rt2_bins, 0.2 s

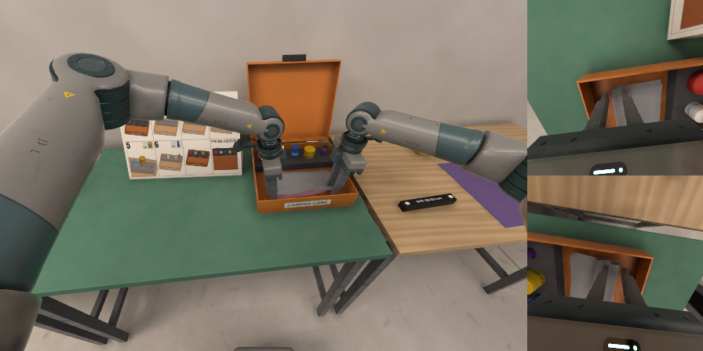R 631 -239 33, -1 8 -100, -99 -11 0, 30. L 609 -32 34, 1 -8 -100, 99 11 0, 30. Base. Head 0 44. Camera 139 -2 561, 72 0 -69, 0 -100 0

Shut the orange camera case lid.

0 126 127 154 128 128 128 194 126 127 154 128 128 128 195 128 128 128 128 128
